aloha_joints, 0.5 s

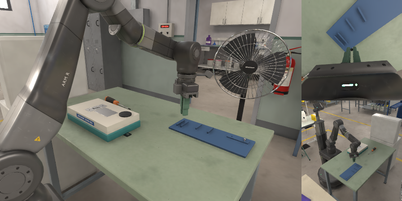R joints 3 39 69 0 72 -150, 615 -92 85, 0 0 -100, -53 -85 0, 8. Torso joints 319. Base. Camera 20 -451 371, 70 63 -33, 67 -74 1
[0.046, 0.673, 1.206, -0.004, 1.260, -2.623, 0.07, 0.319, 0.000, 0.000, 0.000]

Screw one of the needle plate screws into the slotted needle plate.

[-0.180, 0.548, 1.375, 0.001, 1.220, -2.622, 0.00, 0.319, 0.000, 0.000, 0.000]
